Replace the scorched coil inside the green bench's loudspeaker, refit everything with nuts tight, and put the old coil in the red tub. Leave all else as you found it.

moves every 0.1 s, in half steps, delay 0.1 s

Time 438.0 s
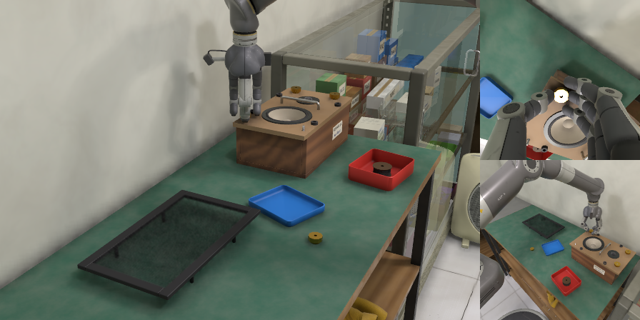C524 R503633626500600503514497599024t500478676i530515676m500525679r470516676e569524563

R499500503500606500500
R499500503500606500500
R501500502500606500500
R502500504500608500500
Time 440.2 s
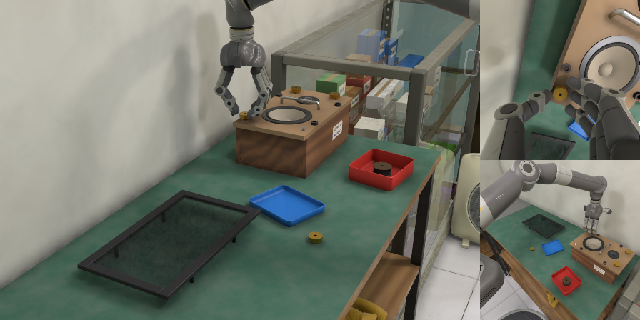C524 R502631627503600500599497490033t500472676i530522677m500529679r470523677e563533557

R499498498500390500500t500499500m500499500
R501500497500392500500
R502500499500392500500i500501500
R502500499500390500500
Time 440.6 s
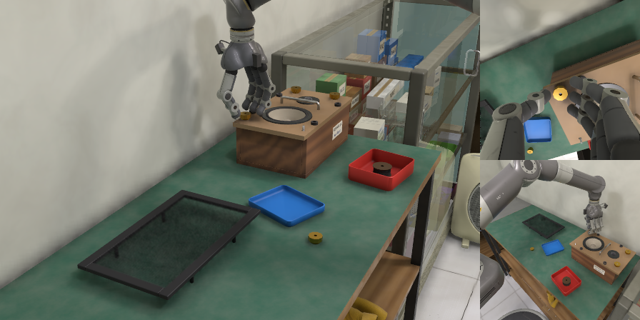C524 R502631627503600502574497567033t500471676i530526678m500527678r470526678e566527560

R502498499500390500500
R502500499500392500500
R503500501500392500500
R503500501499392498500
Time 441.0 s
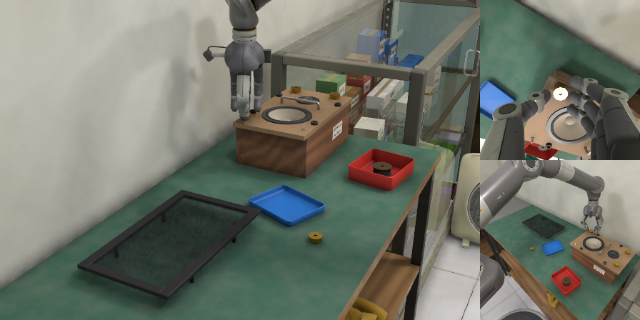C524 R503631627500600504500496600033t500471676i530527678m500527678r470527678e570522564

R503498501499392498500
R503500501498394501500
R501500502498396501500
R502498504500396500500
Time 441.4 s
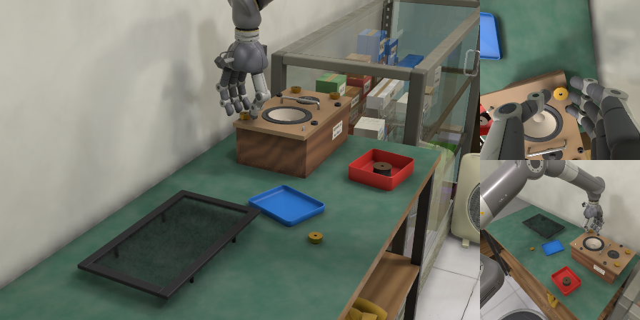C524 R503631627498600502426497568033t500471676i530527678m500527678r470527678e575519570

R501498502500396500500
R501500502500396500500
R501500502500396500500
R499500503500398500500
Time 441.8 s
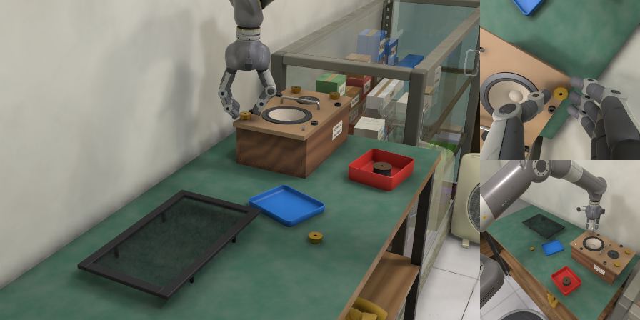C524 R503631627497600500400497495033t500471676i530527678m500527678r470527678e579519577

R498500501500400500500
R500502500499400498500
R498500501500400500500
R498502501500406500500
